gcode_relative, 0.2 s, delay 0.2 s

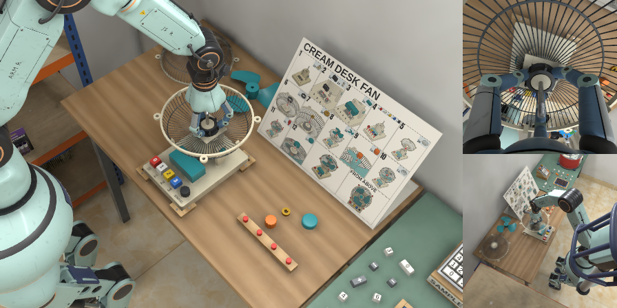R 434 -146 147, 0 0 -100, -23 -97 0, 42, tips 0 -27 145, 27 14 146, -24 16 146. Base. Camera -75 -794 1168, 39 43 -81, 74 -67 0

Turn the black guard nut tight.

G91 G1 X0.7 Y-0.7 Z-0.2 A0.3 B0.1 C-24.5 S26.8
